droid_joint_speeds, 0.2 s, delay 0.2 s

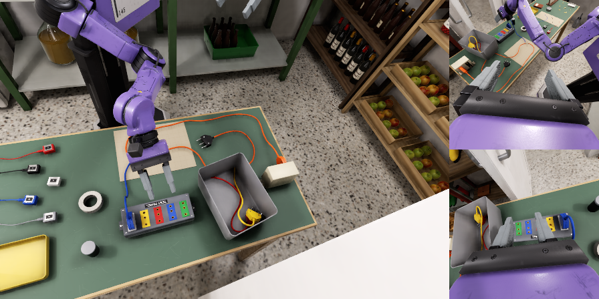R joints 55 -21 -126 101 -61 83 -39, 604 -521 160, 63 -44 -65, -67 -73 -15, 44. L joints 142 33 44 91 29 -72 109, 498 30 358, -12 -84 -54, -96 22 -14, 94. Torso joints 747. Camera 773 -722 792, -12 53 -84, 88 45 16

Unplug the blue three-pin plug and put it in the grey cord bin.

[-0.27, 0.14, 0.20, -0.15, 0.41, -0.39, 0.03, 0.53, -0.01, 0.00, 0.00, -0.01, 0.00, 0.00, -0.01, 0.00, 0.002]
